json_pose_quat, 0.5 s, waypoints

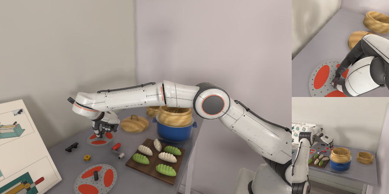R 776 300 35, 37 6 -93, 23 -97 3, 0, tips 21 52 177, 22 82 178, 9 62 100, -14 57 89, -30 56 80. Base. Camera 165 603 428, 65 -70 -29, -73 -68 0
{"arm": {"position": [0.776, 0.300, 0.035], "rotation": [0.008, -0.975, -0.117, -0.188], "gripper": 0.000, "thumb": [0.021, 0.052, 0.177], "index": [0.022, 0.082, 0.178], "middle": [0.009, 0.062, 0.100], "ring": [-0.014, 0.057, 0.089], "little": [-0.030, 0.056, 0.080]}, "base": [0.000, 0.000, 0.000]}

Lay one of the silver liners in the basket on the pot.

{"arm": {"position": [0.776, 0.299, 0.040], "rotation": [0.005, -0.975, -0.122, -0.185], "thumb": [0.022, 0.061, 0.174], "index": [0.024, 0.073, 0.175], "middle": [0.009, 0.062, 0.092], "ring": [-0.014, 0.058, 0.082], "little": [-0.030, 0.058, 0.074]}, "base": [-0.001, 0.000, 0.000]}
